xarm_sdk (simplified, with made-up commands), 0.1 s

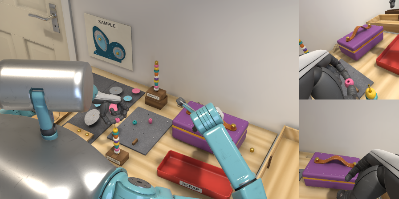R 512 -216 221, 17 47 -86, 94 -34 0, 13, tips 15 27 124, 16 67 126, 6 44 74. L 464 73 142, -14 -40 -91, -94 35 -1, 5, tips 18 -32 106, 18 -60 108, 6 -44 67. Base. Camera -341 -551 1026, 68 41 -61, 52 -85 0
right.set_servo_cartesian([512.4, -216.4, 221.1, 179.9, -30.1, 70.1])
right.set_gripper_position(117)
right.move_thumb(15.2, 27.2, 124.3)
right.move_index(15.5, 67.0, 125.6)
right.move_middle(6.3, 43.7, 73.9)
left.set_servo_cartesian([463.6, 73.3, 142.0, -179.5, -24.9, -110.8])
left.set_gripper_position(45)
left.move_thumb(17.7, -32.0, 106.4)
left.move_index(18.1, -60.3, 107.6)
left.move_middle(6.3, -43.8, 67.4)
base.move(0.0, 0.0, 0.0)

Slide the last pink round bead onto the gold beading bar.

right.set_servo_cartesian([512.5, -216.4, 221.0, 179.8, -30.1, 70.1])
right.move_thumb(15.4, 27.0, 124.3)
right.move_index(15.4, 67.0, 125.6)
right.move_middle(6.2, 43.8, 74.1)
left.set_servo_cartesian([441.6, 77.9, 162.1, -179.8, -25.3, -114.1])
left.set_gripper_position(12)
left.move_thumb(17.7, -33.9, 105.4)
left.move_index(18.1, -56.4, 106.6)
left.move_middle(6.3, -43.8, 66.4)
base.move(0.0, 0.1, 0.0)
